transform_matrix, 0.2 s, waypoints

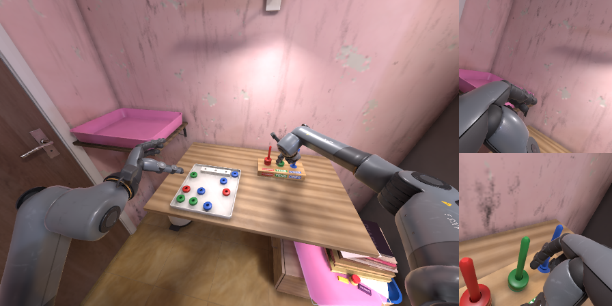R 726 -376 103, 37 15 -92, 30 -95 -4, 34, tips 16 13 123, 27 81 125, 6 44 70, -13 41 63. L 520 116 333, 61 -68 -42, -80 -52 -30, 96, tips 17 13 122, 29 -106 124, 6 -107 125, -18 -107 121. Camera 138 -12 601, 81 -11 -58, -13 -99 0
right matrix: 0.881 0.300 0.365 0.726 0.262 -0.953 0.149 -0.376 0.393 -0.035 -0.919 0.103; gripper: 0.034; thumb: 0.016 0.013 0.123; index: 0.027 0.081 0.125; middle: 0.006 0.044 0.070; ring: -0.013 0.041 0.063
left matrix: 0.015 -0.796 0.606 0.520 -0.517 -0.524 -0.676 0.116 0.856 -0.303 -0.419 0.333; gripper: 0.096; thumb: 0.017 0.013 0.122; index: 0.029 -0.106 0.124; middle: 0.006 -0.107 0.125; ring: -0.018 -0.107 0.121

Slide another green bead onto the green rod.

right matrix: 0.840 0.429 0.333 0.699 0.378 -0.902 0.207 -0.341 0.389 -0.047 -0.920 0.117; gripper: 0.033; thumb: 0.016 0.012 0.123; index: 0.026 0.080 0.125; middle: 0.006 0.043 0.074; ring: -0.013 0.040 0.066
left matrix: 0.015 -0.795 0.606 0.520 -0.518 -0.524 -0.676 0.116 0.855 -0.304 -0.420 0.333
